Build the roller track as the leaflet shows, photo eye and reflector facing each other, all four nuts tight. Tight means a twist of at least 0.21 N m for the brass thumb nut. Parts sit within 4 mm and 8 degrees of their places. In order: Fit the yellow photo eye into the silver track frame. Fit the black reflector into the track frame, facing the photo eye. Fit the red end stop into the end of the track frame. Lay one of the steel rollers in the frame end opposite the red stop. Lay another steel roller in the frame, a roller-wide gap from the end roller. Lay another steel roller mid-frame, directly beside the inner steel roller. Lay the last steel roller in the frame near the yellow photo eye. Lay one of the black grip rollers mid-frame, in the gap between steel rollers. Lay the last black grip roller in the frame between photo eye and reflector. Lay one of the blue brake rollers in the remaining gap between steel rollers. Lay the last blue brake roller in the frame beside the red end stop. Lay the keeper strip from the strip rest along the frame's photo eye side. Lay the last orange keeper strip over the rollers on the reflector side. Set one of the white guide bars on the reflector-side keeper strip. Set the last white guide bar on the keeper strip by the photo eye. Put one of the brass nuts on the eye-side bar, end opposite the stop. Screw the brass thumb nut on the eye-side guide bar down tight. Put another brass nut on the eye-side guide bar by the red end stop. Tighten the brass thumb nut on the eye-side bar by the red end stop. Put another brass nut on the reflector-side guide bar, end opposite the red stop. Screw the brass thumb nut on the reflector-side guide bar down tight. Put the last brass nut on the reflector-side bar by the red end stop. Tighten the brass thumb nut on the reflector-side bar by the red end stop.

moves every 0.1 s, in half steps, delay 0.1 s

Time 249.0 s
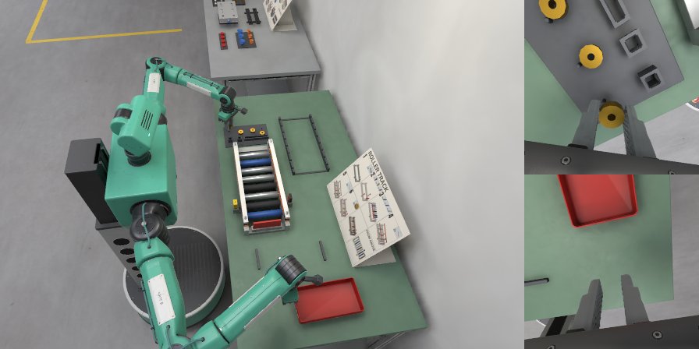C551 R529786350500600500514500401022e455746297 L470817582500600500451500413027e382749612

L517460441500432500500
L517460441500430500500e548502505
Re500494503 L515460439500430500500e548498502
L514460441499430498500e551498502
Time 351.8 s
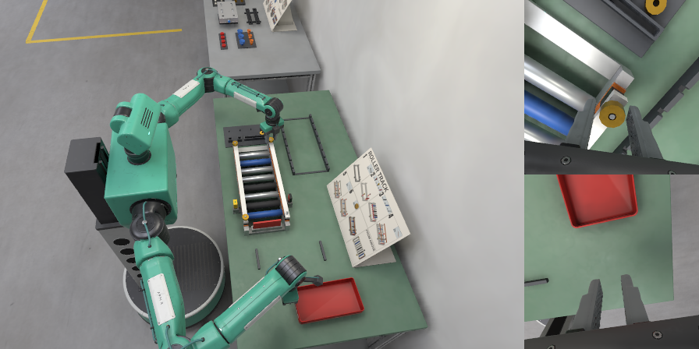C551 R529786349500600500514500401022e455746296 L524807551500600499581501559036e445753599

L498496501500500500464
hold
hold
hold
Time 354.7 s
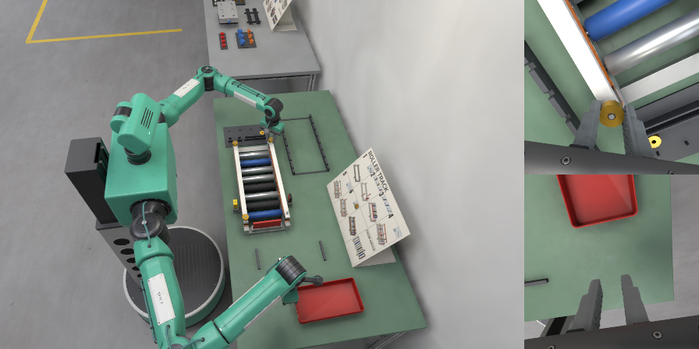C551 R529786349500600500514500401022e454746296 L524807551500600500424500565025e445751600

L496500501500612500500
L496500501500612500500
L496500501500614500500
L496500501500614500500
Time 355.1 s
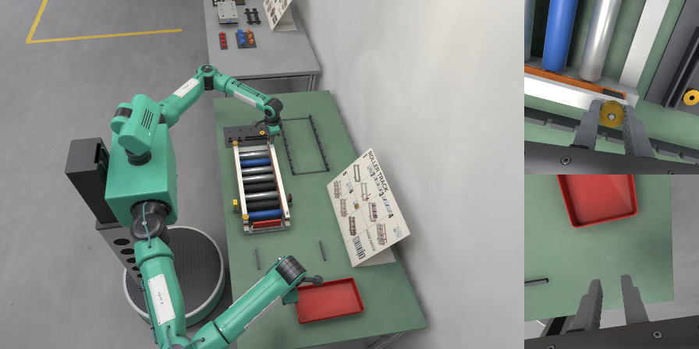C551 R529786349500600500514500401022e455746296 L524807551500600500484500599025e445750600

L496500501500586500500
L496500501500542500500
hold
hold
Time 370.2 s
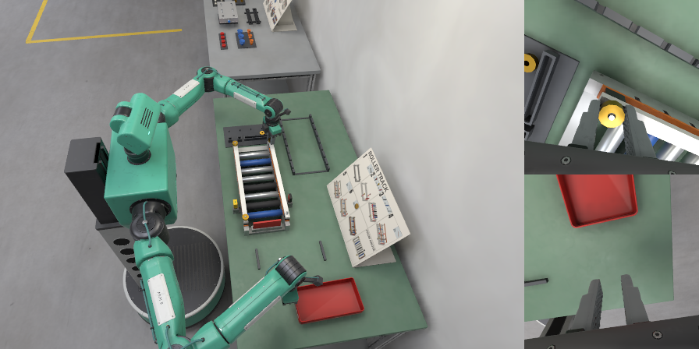C551 R529786349500600500514500401022e454745296 L524808551500600500534500406027e445753599

L497498500500604500500
L497498500500604500500
L497498500500606500500
L497498500500606500500
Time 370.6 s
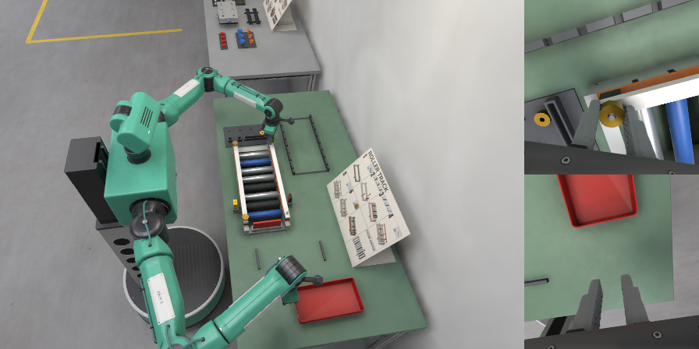C551 R529786350500600500514500401022e454744296 L524808551500600500460500408027e444753599

L497498500500606500500e502498499
L497498500500604500500
L497498500500604500500
L497498500500586500500
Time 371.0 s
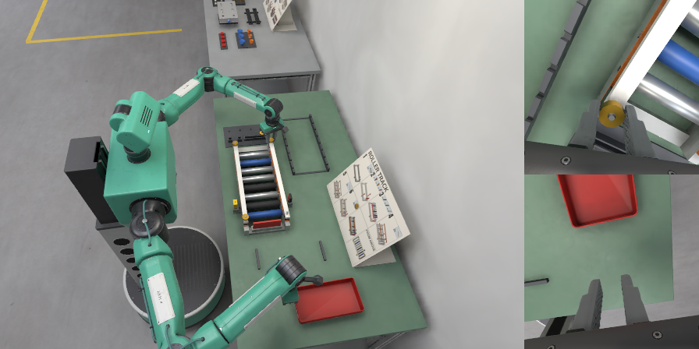C551 R529786349500600500514500401022e454744296 L524808551500600500405500469027e444753599

L497498500500548500500
hold
hold
L497498500500518500500e506490498
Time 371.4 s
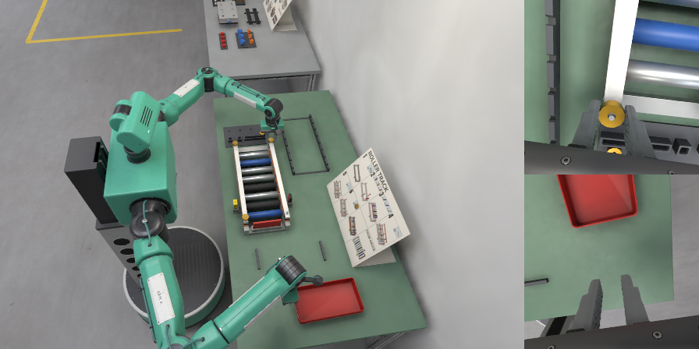C551 R529786349500600500514500401022e454744296 L524808551500600500400500490027e444753599

L497498500500536500500
L497498500500546500500
L497498500500546500500
L497498500500546500500
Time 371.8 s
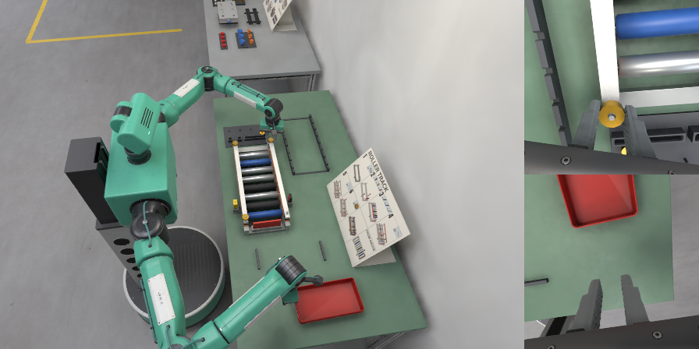C551 R529786350500600500514500401022e454745296 L524808551500600500401500515027e445752600

L497498500500546500500
L496498501500546500500
L496498501500546500500
L496498501500546500500
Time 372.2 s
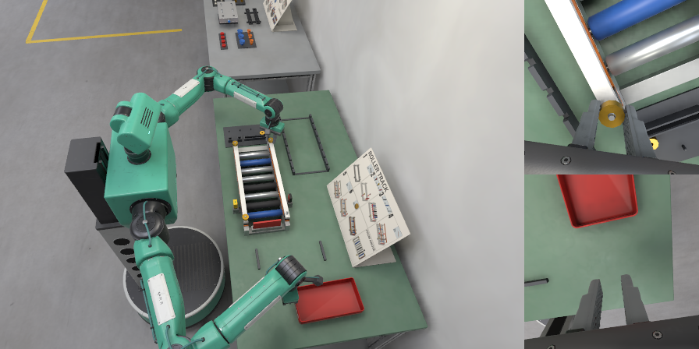C551 R529786349500600500514500401022e454745296 L524808551500600500414500550027e444752600

L497498500500546500500
L497498500500546500500
L496498501500546500500e502496499
L498498501500546500500
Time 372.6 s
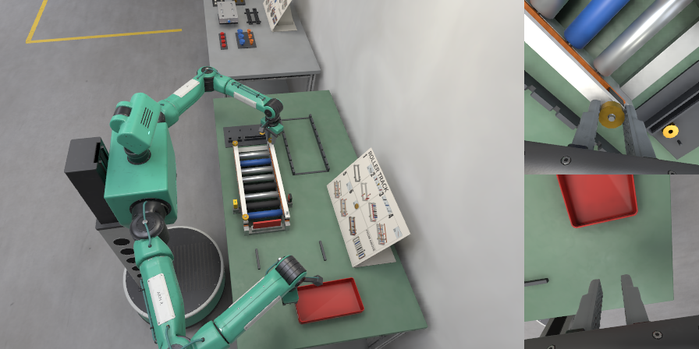C551 R529786349500600500514500401022e454745296 L524808550500600500432500573026e445752599

L498498501500546500500
L498498501500546500500
L498498501500546500500
L498498501500548500500
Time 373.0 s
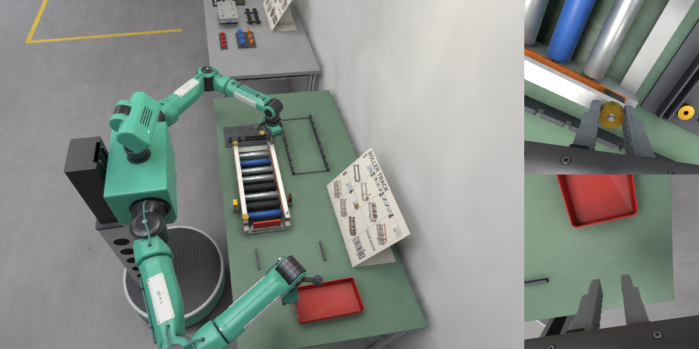C551 R529786349500600500514500401022e454744296 L524808551500600500459500591025e445752599

L498498501500546500500
L497498500500490500500
hold
hold
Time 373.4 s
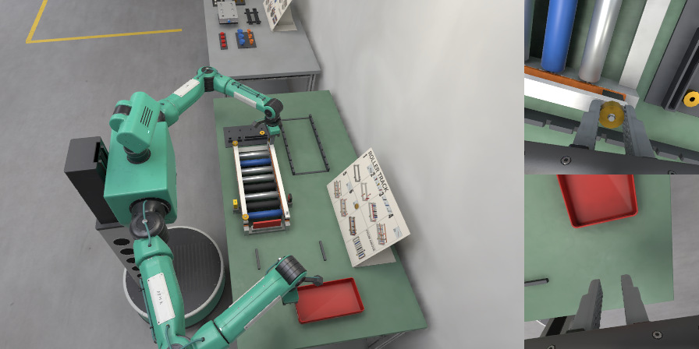C551 R529786350500600500514500401022e454744296 L524808551500600500467500595025e445752599

hold
hold
L498498501500498500514
L498498501500498500511
hold
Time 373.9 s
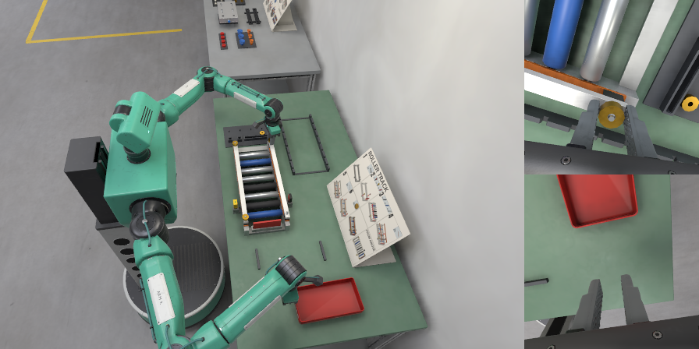C551 R529786349500600500514500401022e454744296 L524808551500600500467500594038e445752599

hold
L497494500
L497478500
L495460506500496500500
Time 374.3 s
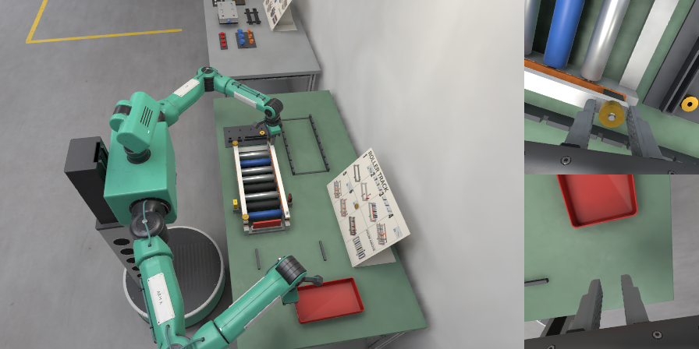C551 R529786349500600500514500401022e454744296 L524807550500600500466500594036e445752599

L490450530500478500500
L482454553500456500505
L475470575500438500500e453486524
Re504500502 L473486582500430500500e449488525
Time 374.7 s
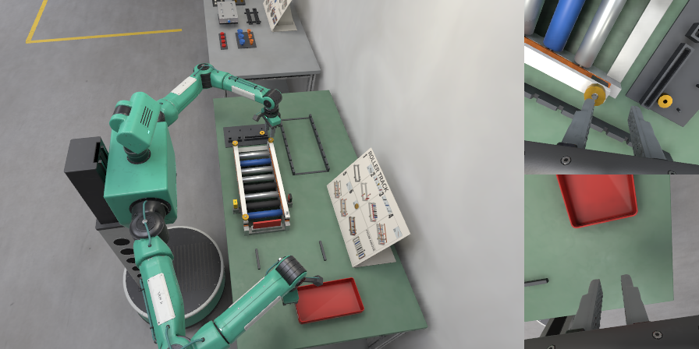C551 R529786349500600500514500401022e454744296 L521798558500600500447500585041e441749601

L474496583500426500500
L475506578500426500500
L479518567500426500500
L481536556500426500500
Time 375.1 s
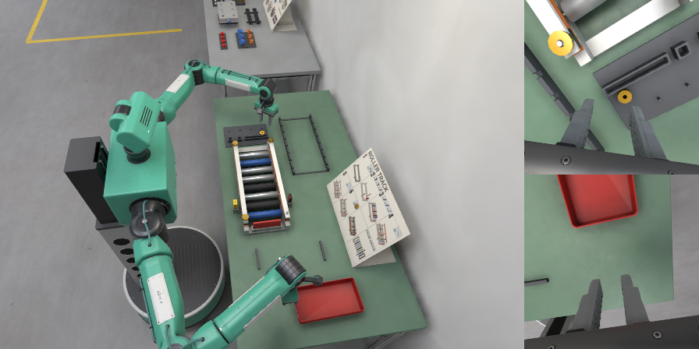C551 R529786350500600500514500401022e454744296 L516799576500600499408500540041e428748607

L485554541500426500503
L490566527502430499500
L493568515502442499496e496514501
L496556505500458500500
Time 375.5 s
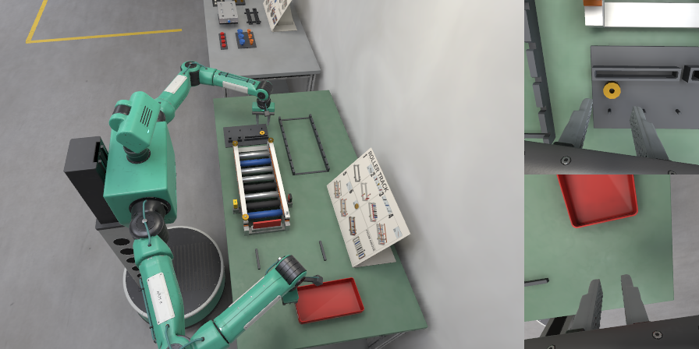C551 R529786350500600500514500401022e454744296 L514812582500600500400500492040e424752608

L498528501500476500500
L499508498
hold
hold
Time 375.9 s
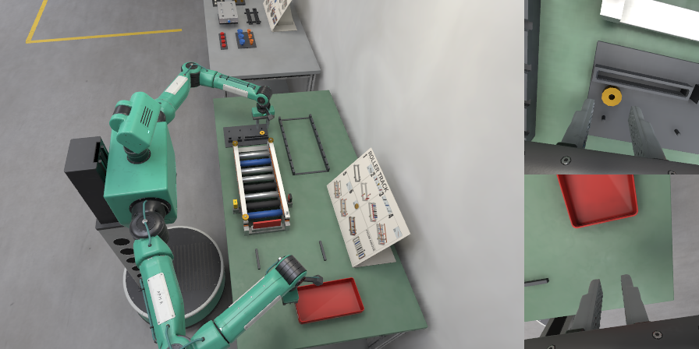C551 R529786350500600500514500401022e454744296 L514816582500600500402500481040e424753608

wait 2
Re507514503 L497516500e506518498
L497536500
L497548500
L500542500
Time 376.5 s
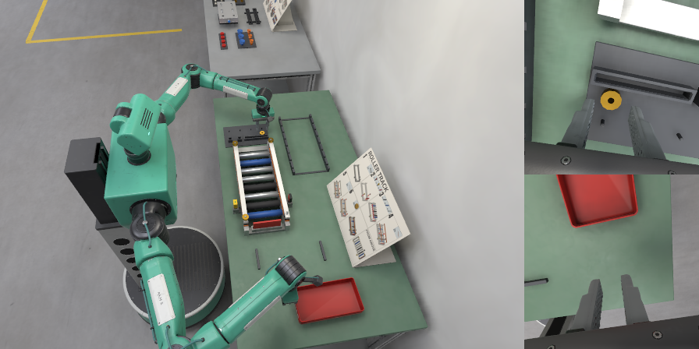C551 R529786349500600500514500401022e455746296 L513820582500600500402500482040e424756608

L497536500
L497526500
L497514500
hold
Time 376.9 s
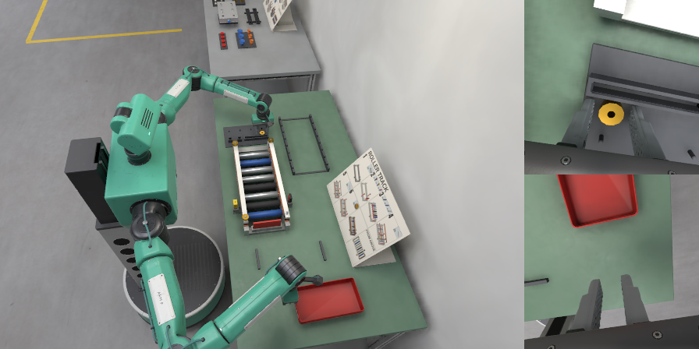C551 R529786350500600500514500401022e455746296 L513828582500600500402500482040e425758607

hold
L498498501500500500460
hold
L499498498
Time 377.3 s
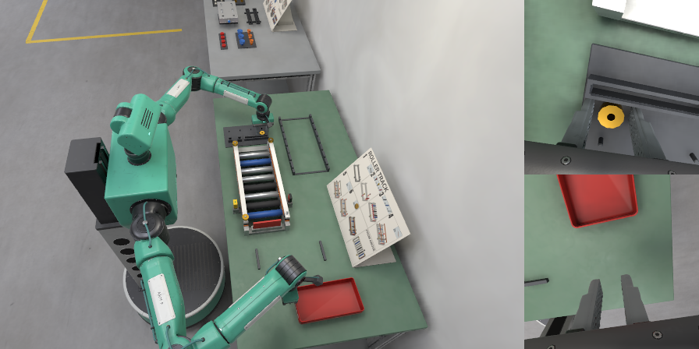C551 R529786350500600500514500401022e455746296 L513829583500600500402500482027e425758607

L499498498
hold
hold
L497478500
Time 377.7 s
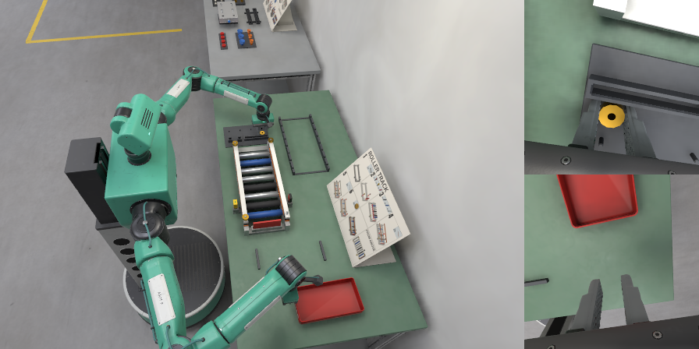C551 R529786350500600500514500401022e455746296 L514829582500600500402500482026e425758607

L497452500
L499422496500498500500
L501404487500492500500
L504400465500480500500e519470496
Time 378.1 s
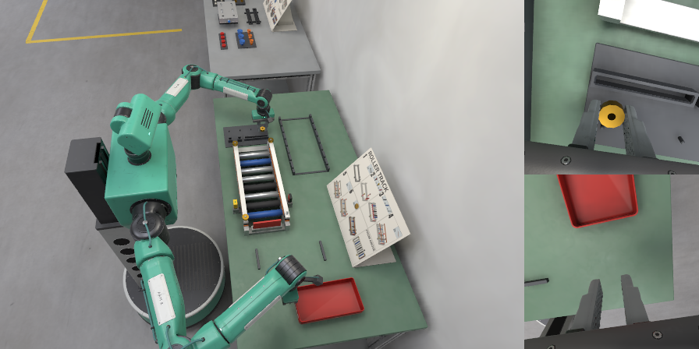C551 R529786350500600500514500401022e455746296 L514818582500600500402500481026e425756608

L508408443500466500500e535474490
L513430416500452500500e551482482
L516454399498442501500e564488476
L519478390498436501500
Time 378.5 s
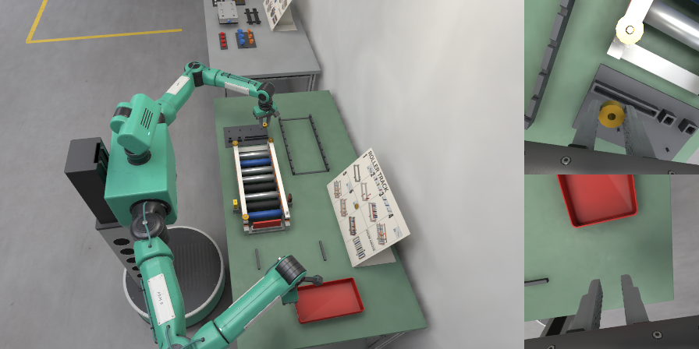C551 R529786350500600500514500401022e455746296 L517800565500600500414500450026e433750605

L519490387500432500500
L518498385500432500500
L518498385500432500500
L518498385500430500500
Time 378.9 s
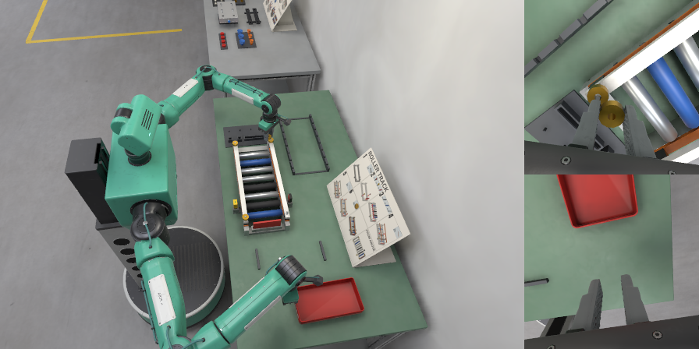C551 R529786350500600500514500401022e455747297 L522799542500600500447500415026e448751598

L518498385500430500500e578502444
Re504496502 L518500385499432498500e575498440
L518498385499432498500e573496437
L518500385499430498500
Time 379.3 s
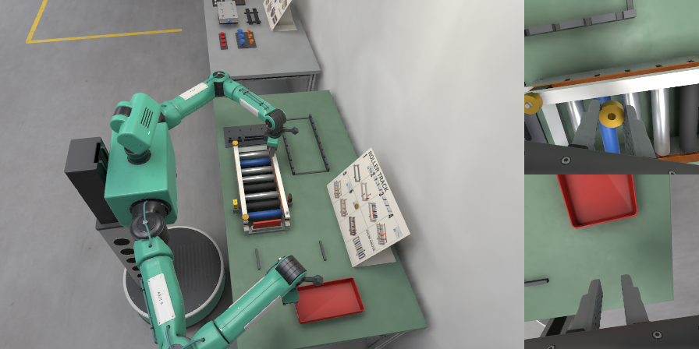C551 R529786349500600500514500401022e455745296 L526799520500600500488500401026e460751589

L520494384499430498500
L518498385499432498500
L518498388499432498500
L518498388499432498500e559502411
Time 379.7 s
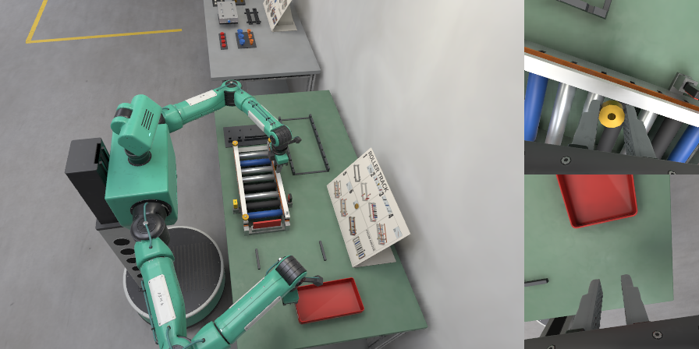C551 R529786349500600500514500401022e455746296 L530799496500600500537500407026e475752573

L518498385499432498500e555496406
L518498385499432498500
L519498387499430498500
L518496388499430498500
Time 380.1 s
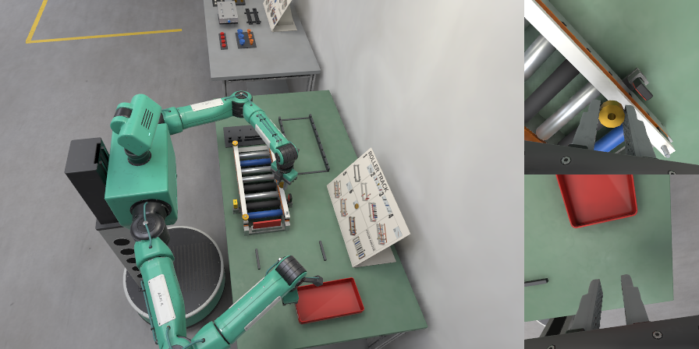C551 R529786349500600500514500401022e455746296 L536799469500600500580500441026e489752549

L517498391499434498500
L513498409499446498500e523496412
L509498434499460498500
L505496466499476498500
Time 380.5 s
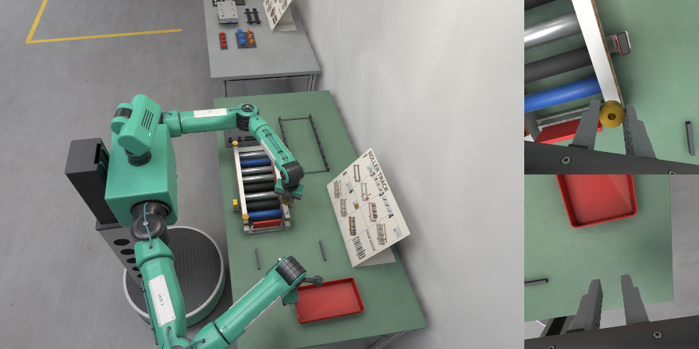C551 R529786349500600500514500401022e455746296 L539799451500600500596500473026e493752534

hold
hold
hold
hold
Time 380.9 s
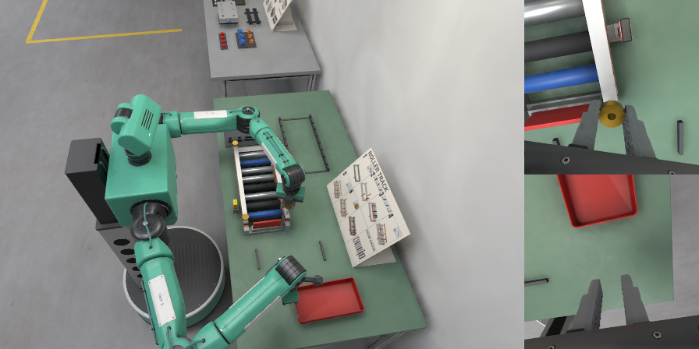C551 R529786350500600500514500401022e455746297 L540799448500600500598500480026e494751529

hold
L496506491
L497514482
L497518485
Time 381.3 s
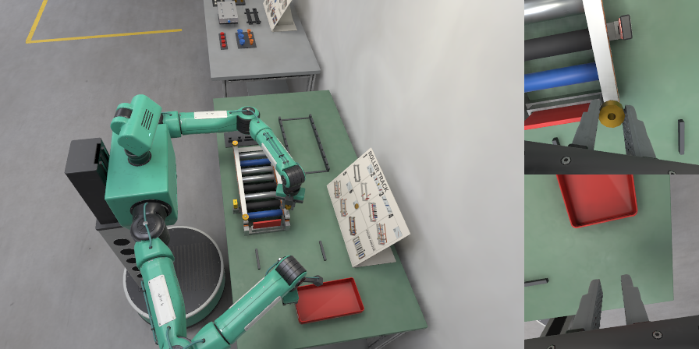C551 R529786349500600500514500401022e455746296 L539800447500600500598500480026e494751529

L497518492498500501500
L497516500
L497514502
hold
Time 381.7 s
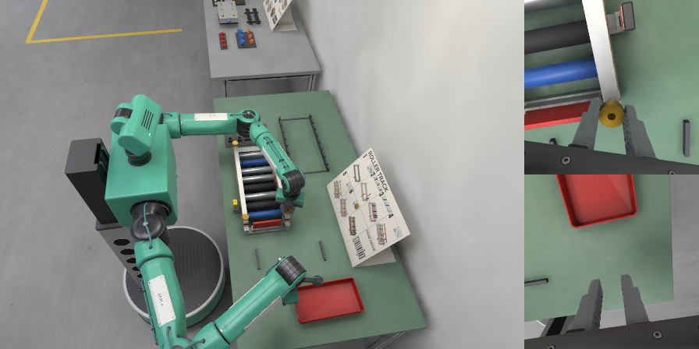C551 R529786349500600500514500401022e455746296 L539804445499600499598501480026e495754527

hold
hold
hold
hold
